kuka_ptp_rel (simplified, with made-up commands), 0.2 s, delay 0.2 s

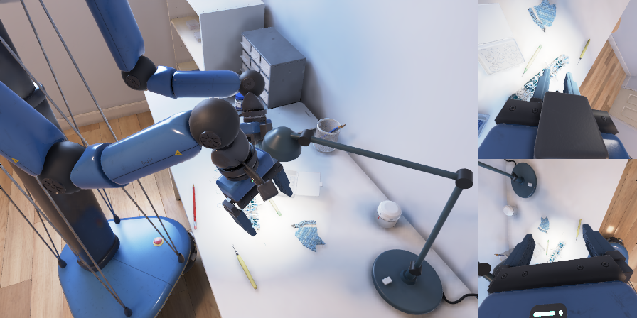R joints -16 25 97 2 -99 -139, 624 -57 1070, 38 14 -92, -36 -89 -28, 94. L joints 13 3 93 34 -83 -27, 521 192 908, 34 -49 -80, -30 -86 40, 30. Torso joints 785. Camera 727 -425 1591, -28 64 -71, 92 40 0

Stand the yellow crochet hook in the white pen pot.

L: PTP_REL {A1 -3.62, A2 -0.67, A3 -2.22, A4 0.94, A5 5.92, A6 18.64}
